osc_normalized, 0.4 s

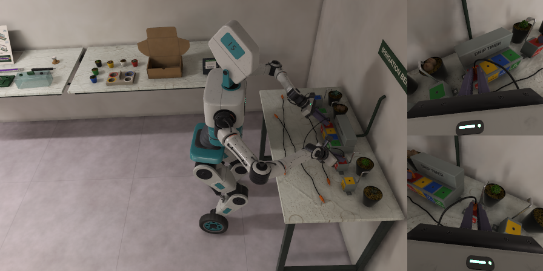R 651 -214 83, 70 39 -59, 49 -87 1, 12. L 614 63 81, 79 -20 -58, -25 -97 0, 12. Base. Camera 171 -1424 1426, -13 70 -71, 99 13 -6

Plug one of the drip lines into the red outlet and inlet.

[-0.001, -0.001, -0.023, -0.011, 0.009, 0.003, 0.99, -0.002, 0.002, -0.023, 0.003, 0.010, 0.002, 1.00, 0.000, 0.000, 0.000]
